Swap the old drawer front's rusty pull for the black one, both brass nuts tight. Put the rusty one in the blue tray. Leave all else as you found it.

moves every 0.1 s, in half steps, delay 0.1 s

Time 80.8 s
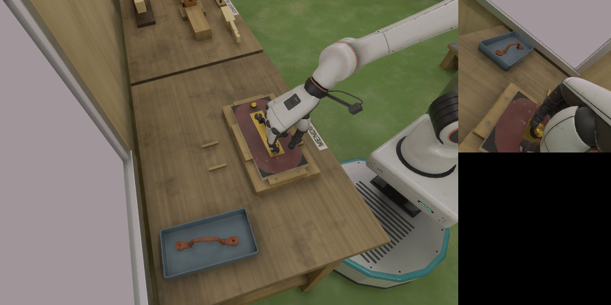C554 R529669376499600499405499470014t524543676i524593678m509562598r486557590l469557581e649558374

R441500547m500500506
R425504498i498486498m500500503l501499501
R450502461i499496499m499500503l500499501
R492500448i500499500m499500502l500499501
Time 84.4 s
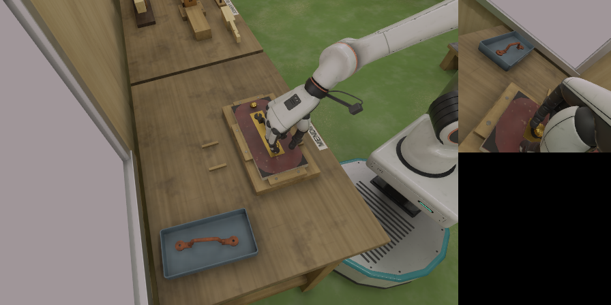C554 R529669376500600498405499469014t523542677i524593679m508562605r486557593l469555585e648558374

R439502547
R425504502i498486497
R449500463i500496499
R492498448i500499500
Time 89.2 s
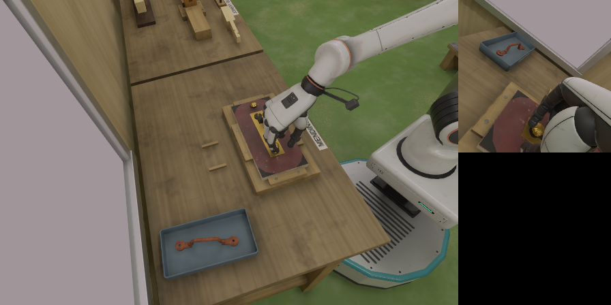C554 R525669381499600500405499468019t522541676i523601680m509562606r486557593l469555585e641558376

R452504470i499496499
R498498451i500499500
R525498447
R535500449t510506500
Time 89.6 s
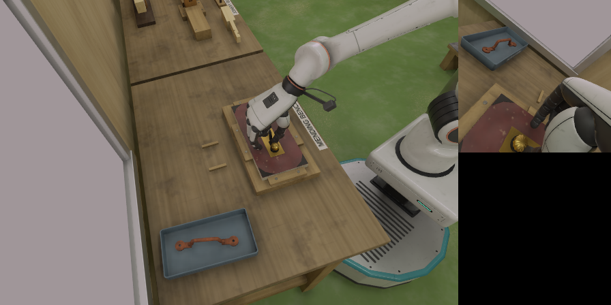C554 R518670378500600501405501470023t511533677i521592678m509562606r486557593l469555585e639558376

R543498471t514513499
R546498504
R533500532t500501500
R513500547
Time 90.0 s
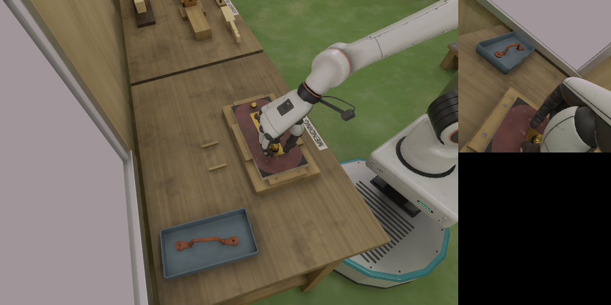C554 R527670374499600500405499470013t524543676i521592678m509562606r486557593l469555585e648558375

R490500549t497498500
R473502550t498499500
R461504526i500488498
R452500494i500492499
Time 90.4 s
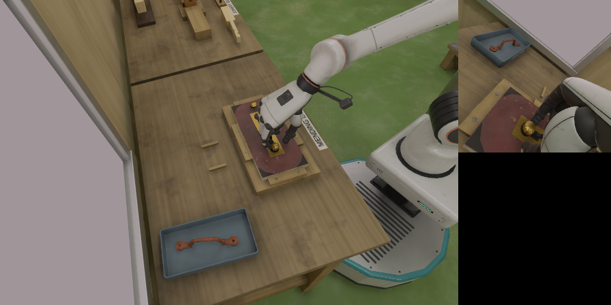C554 R525670382499600500405499470017t522541676i521597679m509562606r486557593l469555585e643558375

R465500466i500498500
R489500454i500501500
R512498449t504503500
R529498450t510508500
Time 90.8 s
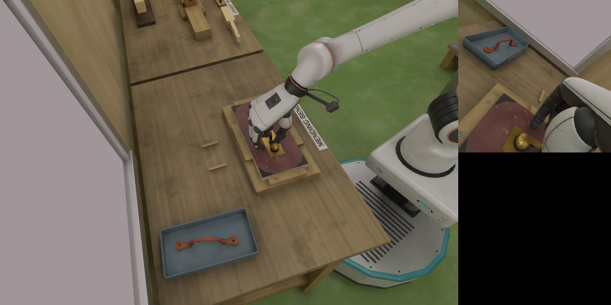C554 R518670377500600501405501470023t511532677i522591678m509562606r486557593l469555585e639558376

R541498472t512514499
R546500506
R533500532t500501500
R513498547t498498500
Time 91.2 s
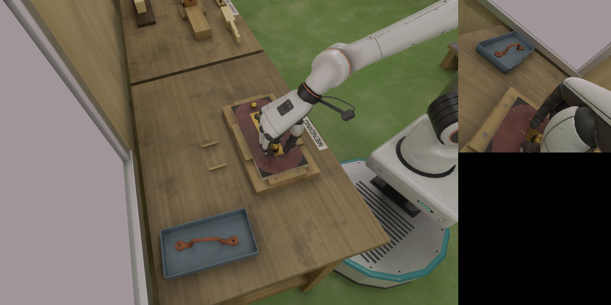C554 R527670374499600500405499470012t524543676i522591678m509562606r486557593l469555585e648558375

R490500549
R471502550i498495499
R461502528t499499500i499489498
R454500496i499492499
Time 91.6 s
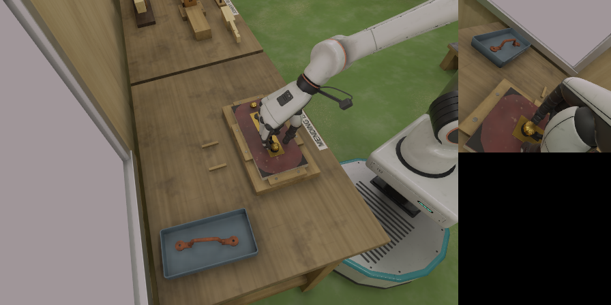C554 R525670382499600500405499470017t522541676i521597679m509562606r486557593l469555585e643558375

R465498468i500498500
R487498453i500501500
R513498447t503503500
R529500450t510509499
